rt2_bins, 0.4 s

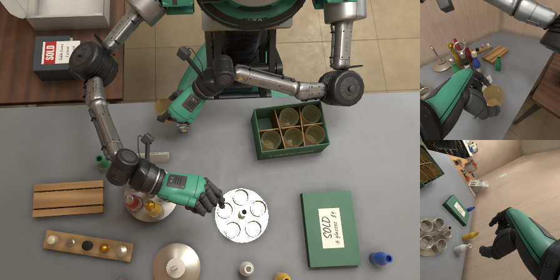R 644 -150 252, 47 41 -78, -4 90 44, 36, tips 15 12 125, 15 81 126, 6 43 74, -10 40 66, -22 39 59. L 354 -254 141, -27 -48 -84, -87 50 -1, 32, tips 15 -13 124, 15 -78 125, 6 -44 64, -9 -41 57, -21 -40 52. Base. Camera 758 -156 1182, -28 2 -96, 4 100 1

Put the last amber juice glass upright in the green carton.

0 128 128 128 128 128 128 160 128 128 128 128 128 128 128 128 128 128 128 128 128 128 128 155 161 188 128 128 123 208 128 128 128 128 128 128 128 127 127 128 126 127 128 127 127 128 128 128
